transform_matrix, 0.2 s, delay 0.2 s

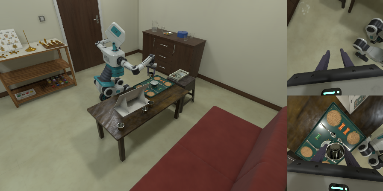R 307 -492 203, 0 0 -100, -65 76 0, 65. L 334 329 219, 19 -19 -96, -71 -71 0, 45. Base. Camera -916 -1917 1245, 49 64 -59, 80 -60 2
right matrix: -0.761 -0.649 0.000 0.307 -0.649 0.761 -0.001 -0.492 0.001 -0.001 -1.000 0.203; gripper: 0.065
left matrix: 0.682 -0.707 0.186 0.334 -0.682 -0.707 -0.187 0.329 0.264 0.001 -0.965 0.219; gripper: 0.045
base: 0.000 0.000 0.000

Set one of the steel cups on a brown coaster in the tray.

right matrix: -0.766 -0.642 0.000 0.305 -0.642 0.766 -0.002 -0.492 0.001 -0.001 -1.000 0.203; gripper: 0.055
left matrix: 0.682 -0.708 0.184 0.335 -0.683 -0.707 -0.186 0.329 0.262 0.001 -0.965 0.219
base: 0.004 0.000 0.032
